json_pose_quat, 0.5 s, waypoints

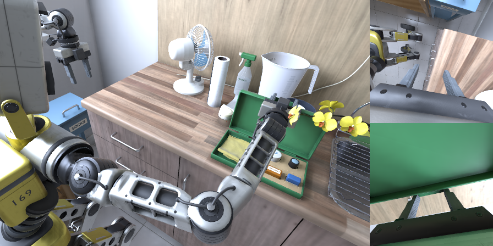R 586 -556 203, 100 0 -2, 0 100 0, 60. L 329 159 162, 0 -13 -99, 100 0 0, 60. Base. Camera -138 -557 573, 69 36 -62, 51 -86 7
{"right": {"position": [0.586, -0.556, 0.203], "rotation": [0.701, 0.001, 0.713, -0.001], "gripper": 0.060}, "left": {"position": [0.329, 0.159, 0.162], "rotation": [0.047, 0.707, 0.704, -0.048], "gripper": 0.060}, "base": [0.000, 0.000, 0.000]}

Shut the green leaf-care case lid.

{"right": {"position": [0.480, -0.557, 0.192], "rotation": [0.708, 0.000, 0.706, -0.002], "gripper": 0.054}, "left": {"position": [0.328, 0.159, 0.162]}}
